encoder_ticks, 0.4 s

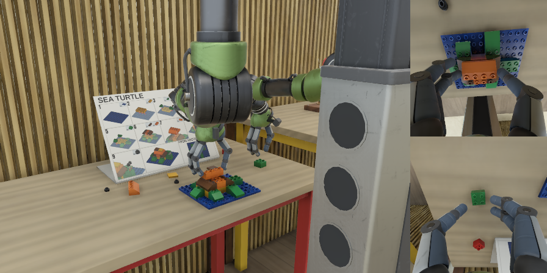R joints -17 11 72 -40 -84 -87, 530 -162 64, 0 0 -100, -31 95 0, 41, tips 0 -30 145, 12 29 147, -12 29 147. L joints -11 -6 94 40 -80 98, 418 84 73, 1 -1 -100, 3 -100 1, 69, tips 0 43 145, 12 -49 147, -12 -38 146. Torso joints 743. Base. Camera -451 475 438, 88 -38 -27, -40 -92 -1
1859,2175,2871,1588,1090,1061,41,0,-30,145,12,29,147,-12,29,147,1925,1978,3115,2506,1143,3161,69,0,43,145,12,-49,147,-12,-38,146,743,0,0,2048

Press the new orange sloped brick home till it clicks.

1859,2175,2871,1588,1089,1061,42,0,-29,145,12,29,147,-12,29,147,1968,1963,3171,2501,1085,3162,73,0,45,145,12,-45,147,-12,-44,146,743,0,0,2048
